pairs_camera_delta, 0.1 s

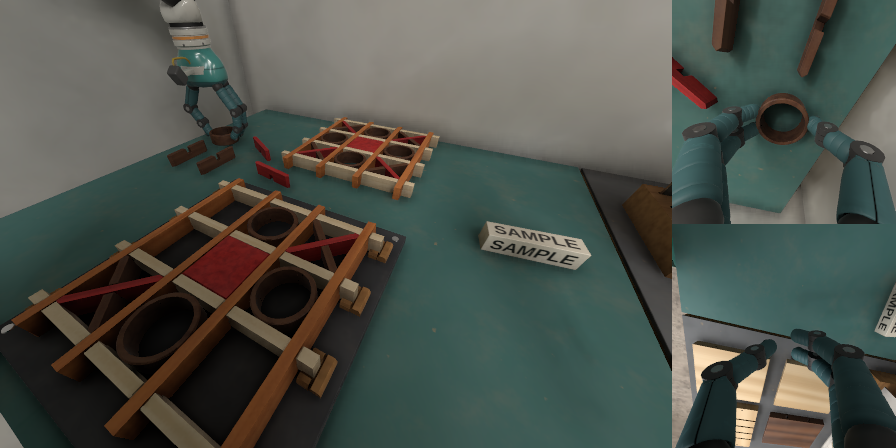R 212 90 82, 0 74 67, 19 -66 73, 15, tips 0 -17 145, 12 15 147, -12 16 146. L -252 -207 525, 1 74 67, -98 -12 15, 50, tips 0 33 145, 12 -34 146, -12 -34 147. Base. Head 42 42. Camera 1041, 0 -74 -67

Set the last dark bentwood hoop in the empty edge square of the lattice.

R: position x=+0 y=+0 z=+0 rotation rx=-0.1 ry=+0.1 rz=+0.0 grip=+1 thumb thumb_x=+0 thumb_y=+0 thumb_z=+0 index index_x=+0 index_y=+0 index_z=+0 middle middle_x=+0 middle_y=+0 middle_z=+0 | L: position x=+0 y=-8 z=-7 grip=-14 thumb thumb_x=+0 thumb_y=-34 thumb_z=-13 index index_x=+0 index_y=+29 index_z=-8 middle middle_x=+0 middle_y=+30 middle_z=-9 | base forward=+0 left=+0 turn_left=+0.0 | head pan=-0.1 tilt=+0.0
